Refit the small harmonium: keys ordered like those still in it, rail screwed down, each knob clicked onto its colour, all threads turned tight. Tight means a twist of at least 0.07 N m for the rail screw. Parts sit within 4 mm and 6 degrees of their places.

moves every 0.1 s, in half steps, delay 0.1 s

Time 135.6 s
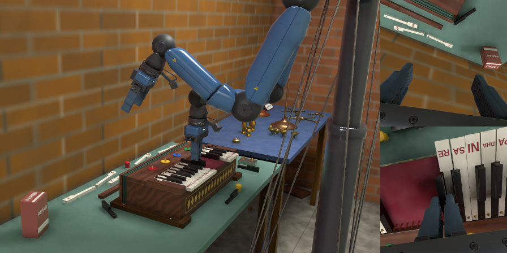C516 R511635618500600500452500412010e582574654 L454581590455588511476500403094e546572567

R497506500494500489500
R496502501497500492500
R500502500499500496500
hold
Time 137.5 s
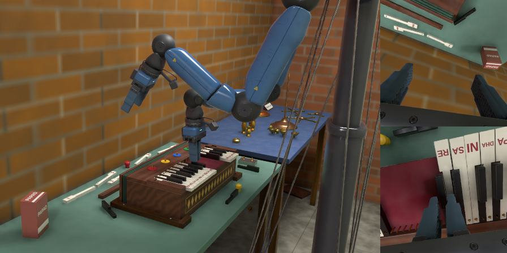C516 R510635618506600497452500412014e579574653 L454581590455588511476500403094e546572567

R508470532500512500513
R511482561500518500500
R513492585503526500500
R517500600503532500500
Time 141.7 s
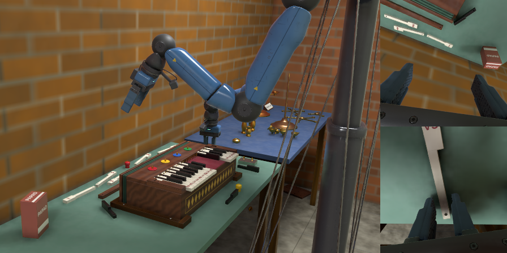C516 R531668739500600500405500530027e579571689 L454581590455588511476500403094e546572567

hold
hold
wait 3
R500488500
R499472499
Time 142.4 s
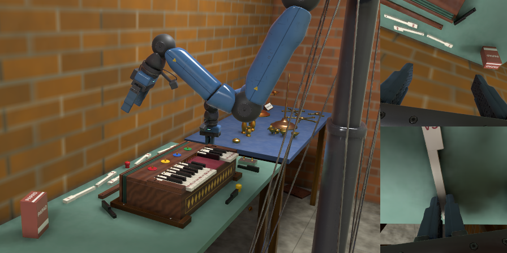C516 R531668739500600500405500530011e579571689 L454581590455588511476500403094e546572567

R498456490500496500500
R495442479500492500500
R492430459500486500500
R488420444500480500500
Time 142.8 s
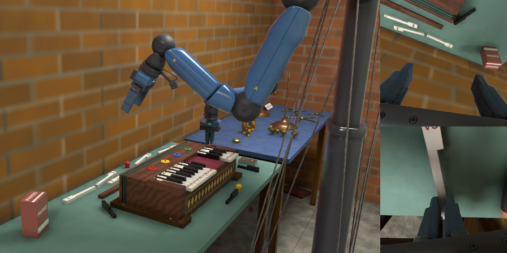C516 R530661738500600500404500528011e584573684 L454581590455588511476500403094e546572567

R488416435500478500500
R486418431499476499500
R483426425499474499500
R482436421499472499500
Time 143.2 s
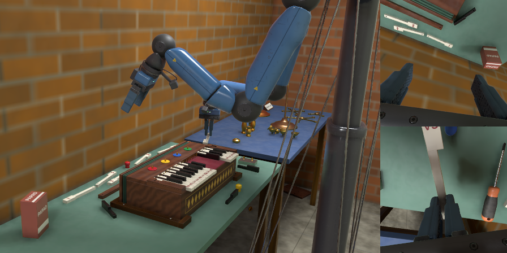C516 R527641723500600501401500511011e590576674 L454581590455588511476500403094e546572567

R482456410497470500500
R479474401499466501500
R477488394500464500500
R477496391499462499500
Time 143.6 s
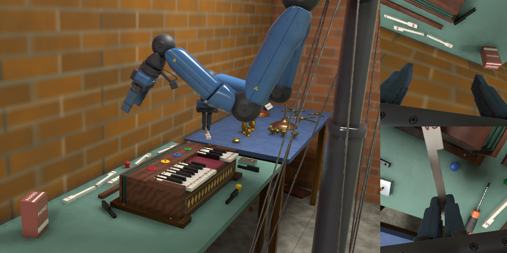C516 R523631704500600501401500487011e595577669 L454581590455588511476500403094e546572567

R477500391497462500500
R477500391499462501500
R477500391499462501500
R474502391499462499500
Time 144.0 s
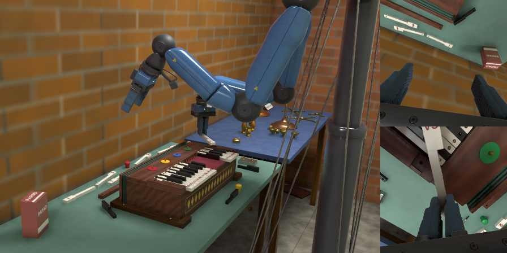C516 R518630680500600501409500460011e596577666 L454581590455588511476500403094e546572567

R474502391499462499500
R476500390497462500500
R476500390499462501500
R476500390499462501500
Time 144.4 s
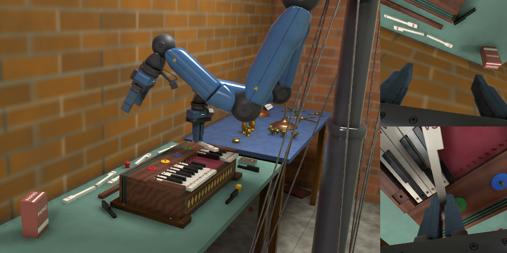C516 R512630656500600501424501435011e592577663 L454581590455588511476500403094e546572567

R477500391499462499500
R479502398499464499500
R480508417499472501500
R486512439499480501500
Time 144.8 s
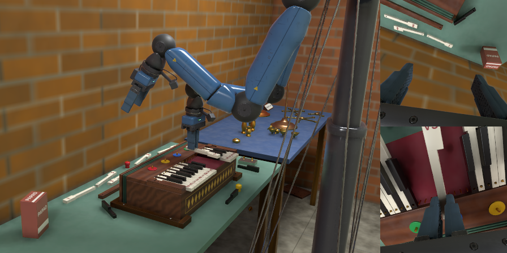C516 R507630633500600501445501416011e583575658 L454581590455588511476500403094e546572567

R494514466499488499500
R497512489
R501508499
R501502501499500501500
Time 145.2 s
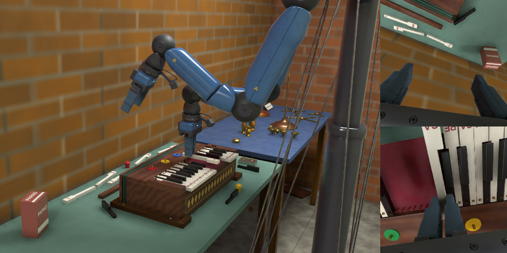C516 R505633624501600501454501411011e579574654 L454581590455588511476500403094e546572567

R500500500
hold
hold
hold
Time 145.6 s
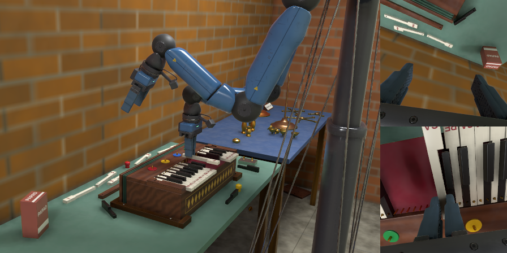C516 R505634624500600500454500411011e579574655 L454581590455588511476500403094e546572567

R500504500
R500508500
R500514500
R500518500
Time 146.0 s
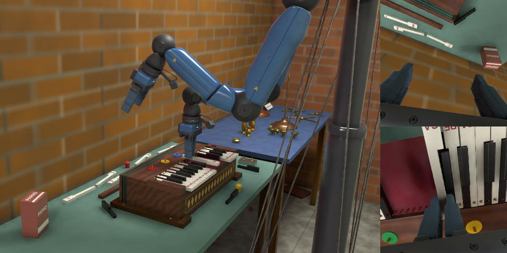C516 R505635624500600500454500411011e579574655 L454581590455588511476500403094e546572567

R500518500
R500514500
R500510500503502503500
R499508499503504506500
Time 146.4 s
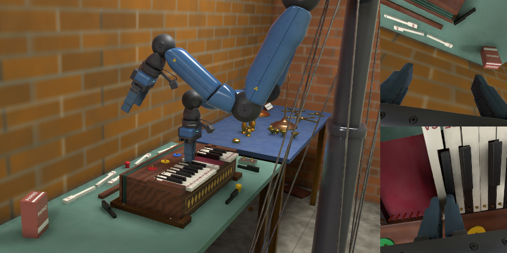C516 R505639624500600500454500411011e579574654 L454581590455588511476500403094e546572567

R501504499501504504500
R503502500
R500500500501500501500
hold
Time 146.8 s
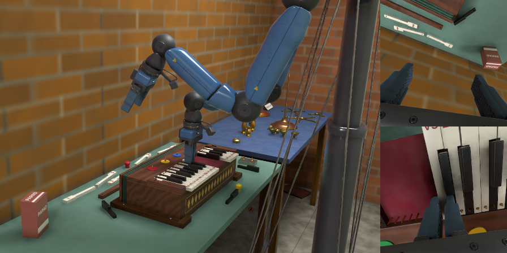C516 R505640624497600502452500412011e580574654 L454581590455588511476500403094e546572567

hold
R500500500500500500510
R500500500500500500504
hold
hold
